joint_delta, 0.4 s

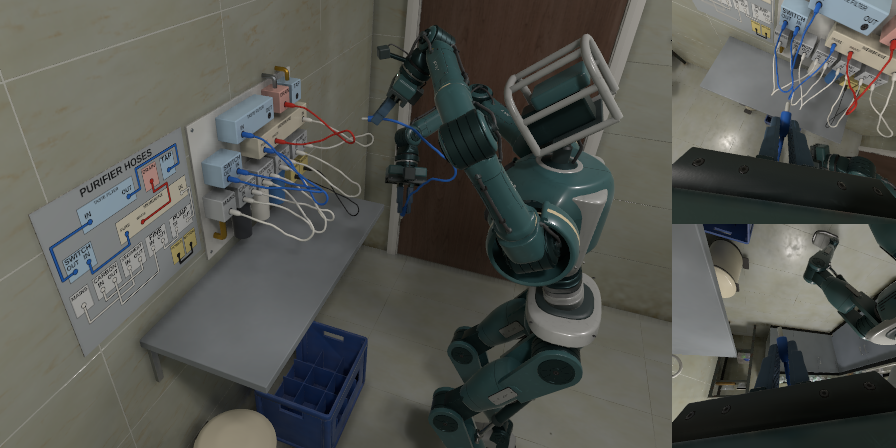R joints 107 42 -107 110 131 -54 114, 388 -38 1008, -19 60 -78, -89 -44 -12, 13. L joints 150 21 -103 87 112 -94 72, 442 87 1320, 55 10 -83, 19 -98 1, 13. Torso joints 375. Base. Camera 101 1151 1763, 32 -77 -56, -92 -39 1

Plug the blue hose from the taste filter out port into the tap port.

R586438528422517316445487 L451575515511544485379487 B500500500
